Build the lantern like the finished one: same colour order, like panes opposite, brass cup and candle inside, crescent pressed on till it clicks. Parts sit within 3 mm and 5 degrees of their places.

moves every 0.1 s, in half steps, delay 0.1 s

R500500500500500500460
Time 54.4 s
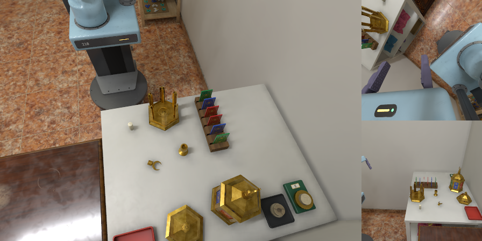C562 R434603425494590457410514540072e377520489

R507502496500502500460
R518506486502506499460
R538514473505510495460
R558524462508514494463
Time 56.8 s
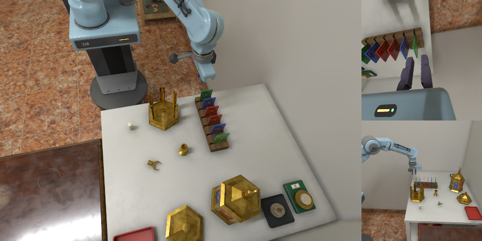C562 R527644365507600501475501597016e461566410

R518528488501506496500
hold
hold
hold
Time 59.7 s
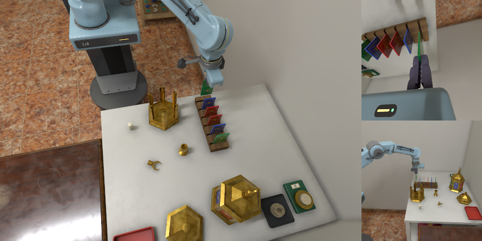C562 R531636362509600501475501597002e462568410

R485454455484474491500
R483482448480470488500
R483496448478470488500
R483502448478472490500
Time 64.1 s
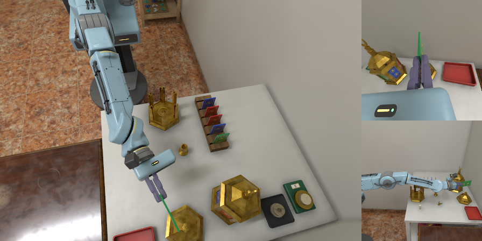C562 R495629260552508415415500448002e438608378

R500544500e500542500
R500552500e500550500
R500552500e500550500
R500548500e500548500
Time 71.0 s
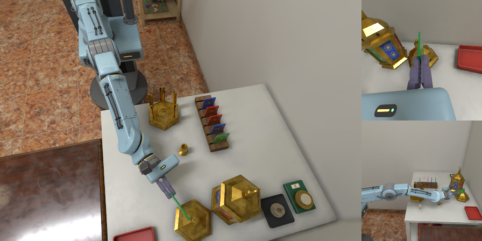C562 R501654266564511424423500436002e437630378

R490488506507490504500
R498490506507490506500
R507492506506492508500
R514492508506498508500
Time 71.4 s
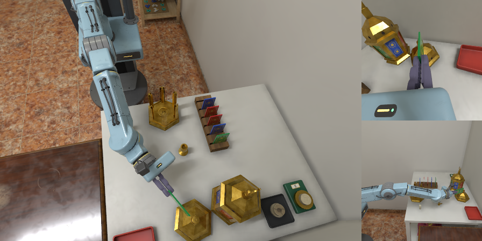C562 R500652267568518429428500431002e435628378

R525490513509504506500
R533492515509510506500
R535494516507518506500
R535496518505524505500
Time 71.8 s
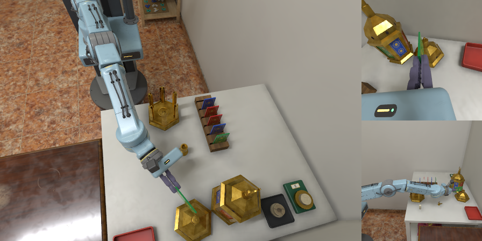C562 R507650270562525426423501436002e441624381

R529496514505526503500
R525496509502526501500
R520500501500524500500e517516507
R516506494496520499500e505534495
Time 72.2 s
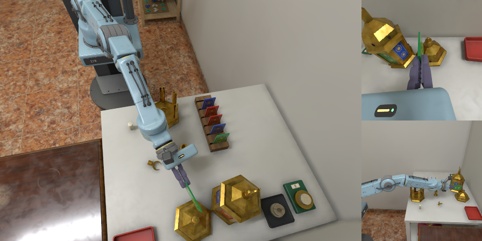C562 R512650273548527417414501450002e448622385

R508506486495514497500e506550493
R509508484489506495500e510562494
R507508483487502494500
R505508489491498495500
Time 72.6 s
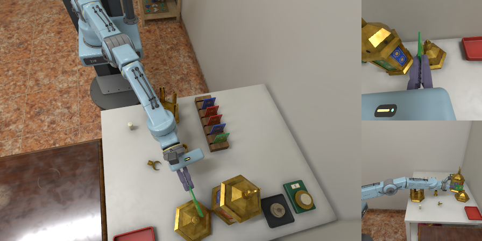C562 R514652269542520411409500458002e450635384

R502504494
R499500498498500499500
hold
hold
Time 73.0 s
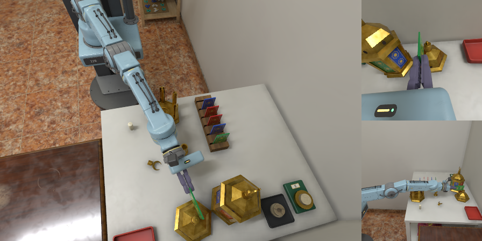C562 R514652269542518411410501457002e450639383

hold
R496498499500504500500
R490496497499508502500
R486496496499510502500
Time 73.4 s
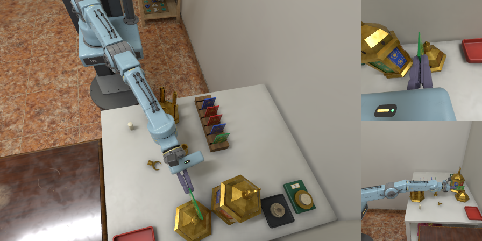C562 R513652268540518410408500460002e450638384

R483498493500514500500
R479502494500516500500
R479502494502514501500
R479498494502514501500
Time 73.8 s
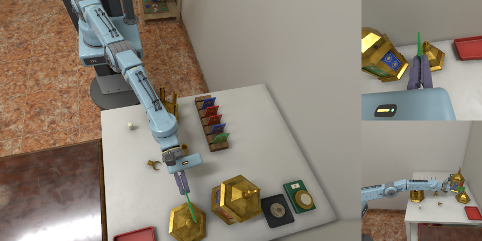C562 R510652267532518407405500468002e451638384

R479498494502514501500
R482500497500514500500
R484498498499514502500
R490500499
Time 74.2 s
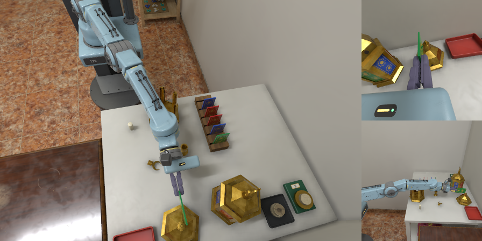C562 R506651267521519404402500478002e451638384

R492502498500504500500
R498498499
hold
hold
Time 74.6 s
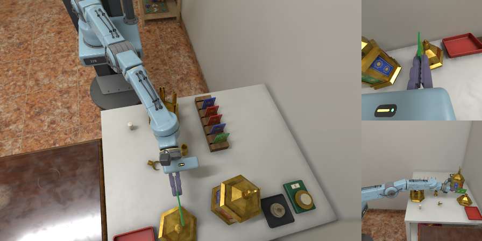C562 R505652266519519404402500480002e451639384

R495492505508496500500
R489488509516492502500
R485484510516488502500
R484494506512484501500
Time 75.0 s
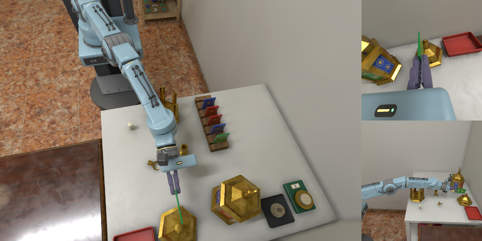C562 R503650268524528407403500475002e448627384

R478496498504480501500
R473498493500478500500
R468504487500476500500e477484492
R463502484498476499500e480496490
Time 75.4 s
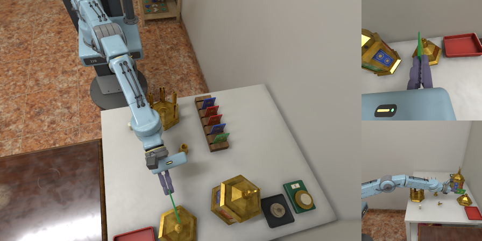C562 R497650266538529413408501460002e443620383

R465502484495476497500e476504487
R473506484493476496500e472518482
R481506485491480494500
R490510485488484492500
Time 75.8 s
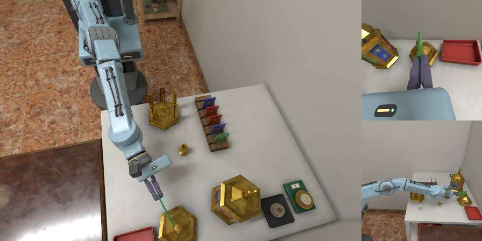C562 R491650263552525418416501446002e439621381

R496512484486488490500
R500514484484492490500
R505514483481496487500
R508518486481498487500
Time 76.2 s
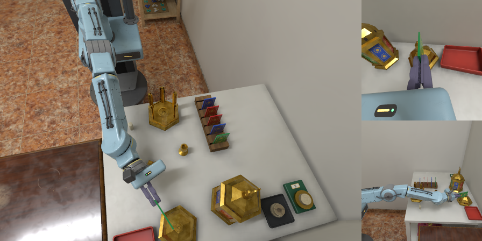C562 R491653259560510421420501440002e434635376

R505514491486500490500
R501506496491500494500
hold
hold
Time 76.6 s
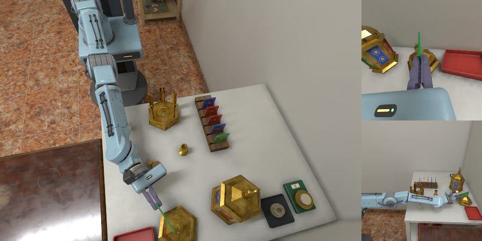C562 R492655258561502421421501439002e433645375

hold
hold
R506500502
R511500505
R516500510500496500500
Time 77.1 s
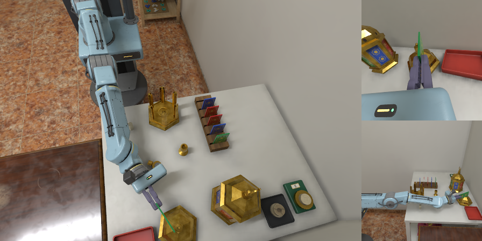C562 R492655259561501421421501439002e433645375

R519498513500490500500
R521500516500486500500
R521502516500486500500
R520500518500486500500
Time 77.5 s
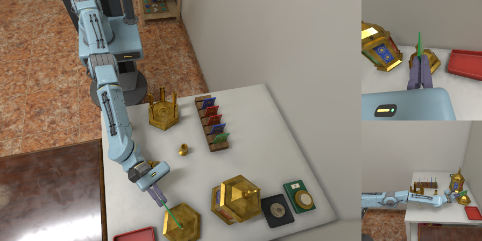C562 R496655261566502425425500434002e434645375

R520500520500486500500
R518500519500486500500
R516500517500486500500
R512500509
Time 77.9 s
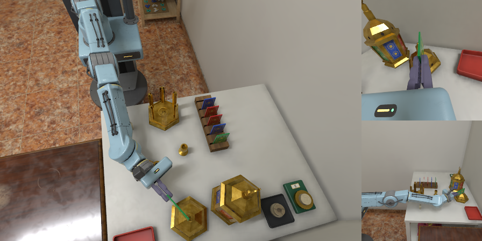C562 R500655265573502432432500427002e434644376

hold
hold
hold
hold
R495494505507504506500
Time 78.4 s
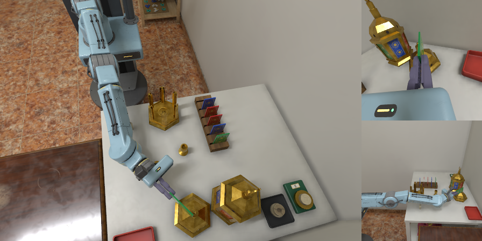C562 R501655266575502434434500425002e434645376

R493486511511506511500
R493478517515508514500
R494488515517512515500
R495486517515516514500
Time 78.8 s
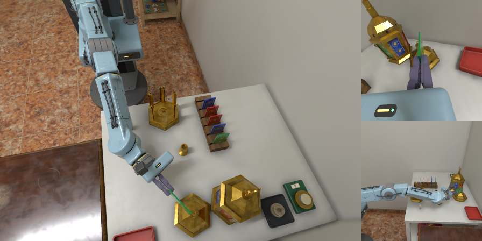C562 R500652268569515430429501430002e437626379

R507486521515520512500
R521488520513524512500
R535490522512526509500
R546494523511526507500
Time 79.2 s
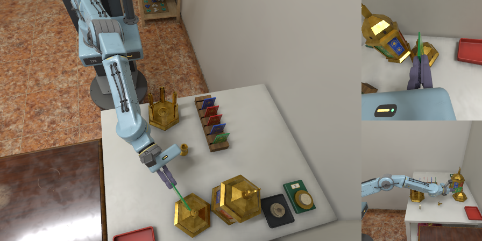C562 R504650273555528422418501443002e445615386

R548496521509526505500
R545494518507526504500
R534494511505526503500
R522498504502522501500
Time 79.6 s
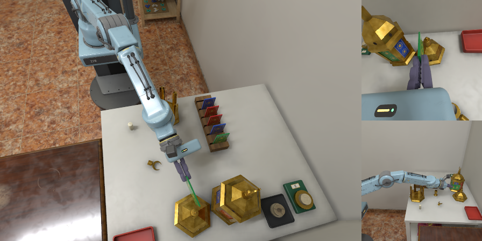C562 R513648277538534414408501460002e449616388

R515504498500516500500
R512502493496512499500
R509506490494508498500
R509508488492504498500
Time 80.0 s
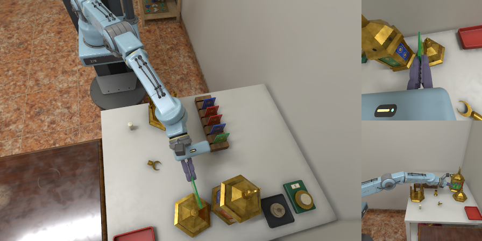C562 R515649276530533411405501468002e453622388

R505506489492502498500
R502504492494502498500
hold
R501500498
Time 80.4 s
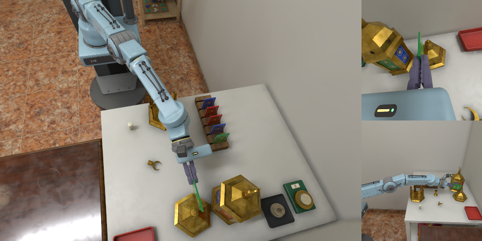C562 R516650274529528409405501470002e454630388

hold
hold
hold
R501504496496502499500
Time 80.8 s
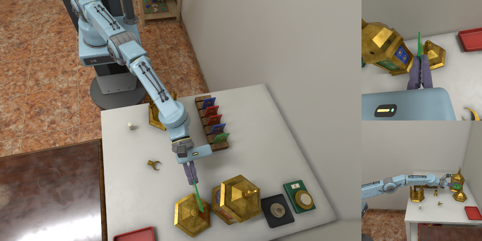C562 R516650274529528409405501470002e454631387

R502506494492502498500
R502508492492502498500
R500504494492504498500
R493506494
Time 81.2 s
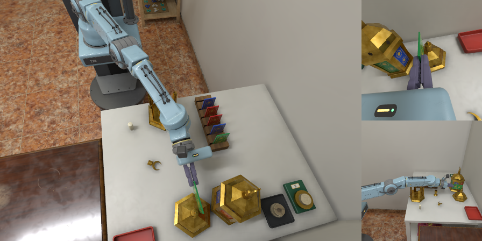C562 R516652273527523407404501472002e455638387

R488500497498504499500
R481494495500508500500
R477500494500512500500
R475502493500514500500
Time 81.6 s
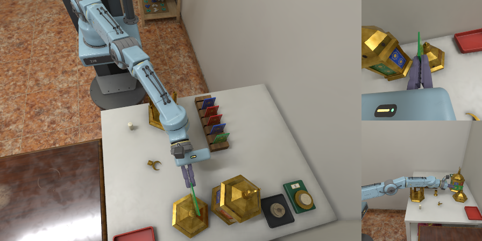C562 R513652272523522405403501477002e455636387

R476498496500514500500
R475500493502514501500
R474498495500512500500
R476500496500512500500
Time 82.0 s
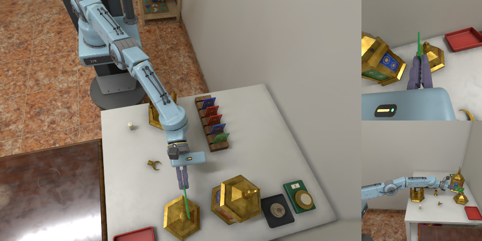C562 R508652270514523404401501486002e455636387

R482498499499512502500
R486502498
hold
hold
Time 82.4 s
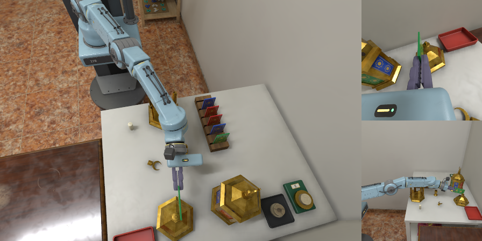C562 R505651270508523403400500491002e455636387

hold
hold
R499492510508496500500
R499486520516492500500
R495482526516486500500
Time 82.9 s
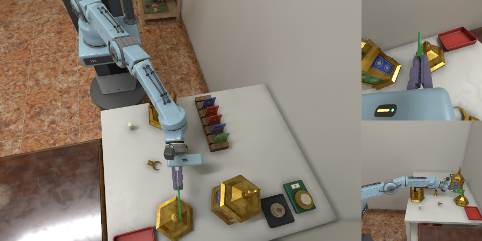C562 R505651271509525404400500491002e455632388

R490492520516482502500
R481492509512476501500
R474494497506472500500
R466500489502468501500
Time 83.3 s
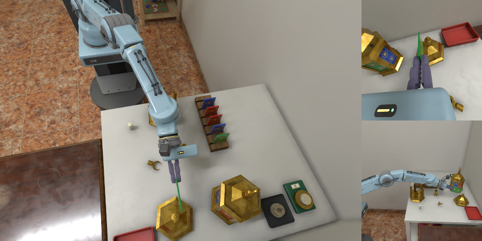C562 R502648275524536410403501475002e449612389

R455502484500466500500e470480490
R448502480499468498500e473494486
R448504478495466497500
R450504476491466495500
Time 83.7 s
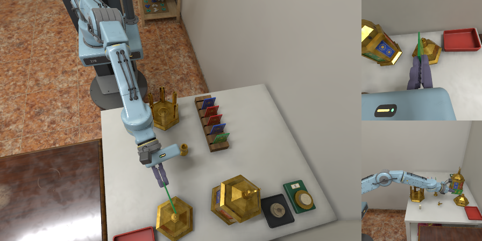C562 R493648271545535418412502452002e441610386

R460506479489466493500
R472510480488468491500
R482512481485474488500
R492512483485478486500
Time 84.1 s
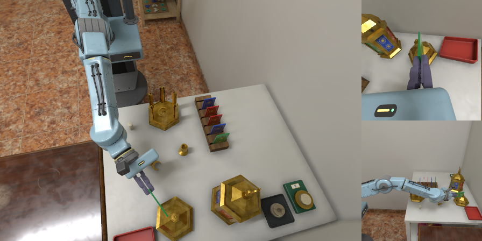C562 R485650266565526429426501433002e430618378

R500514484485484486500
R505516483483488485500
R512518485482492481500
R509516488486496484500
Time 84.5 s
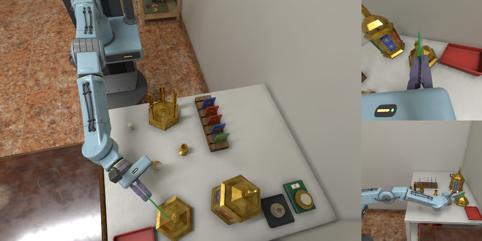C562 R485653263575510435434501425002e425636373

R508510494491498489500
R502502499
hold
R500500500
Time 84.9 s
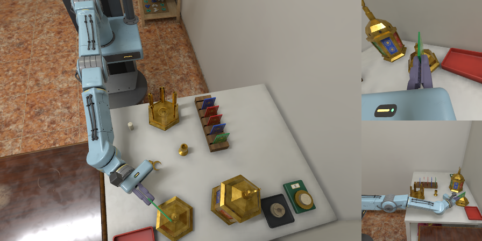C562 R486655262576501436436501424002e425644373

hold
hold
R504500499
R509502498500502500500
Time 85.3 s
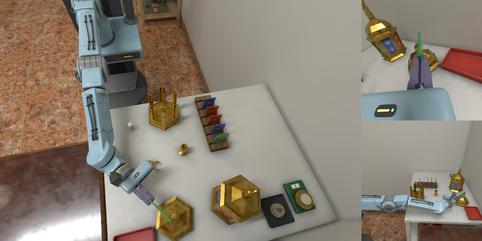C562 R487655262576501435435501424002e425646373

R514502504499500502500
R513498512500496500500
R516500517500490500500
R519500522500484500500
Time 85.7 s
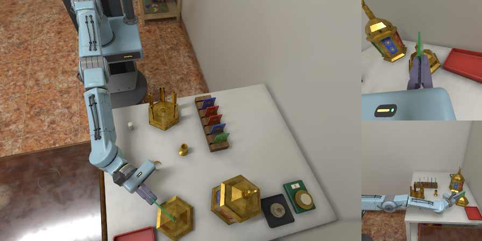C562 R489656262576501436436501424002e426645373

R520502524500484500500
R518498524500484500500
R518498526500484500500
R517502523500484500500
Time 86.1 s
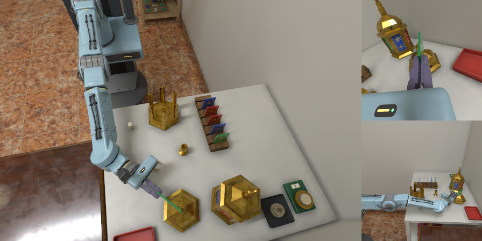C562 R493656268584502446446501416002e426645373

R518496526500484500500
R515502523500486500500
R509498513
hold
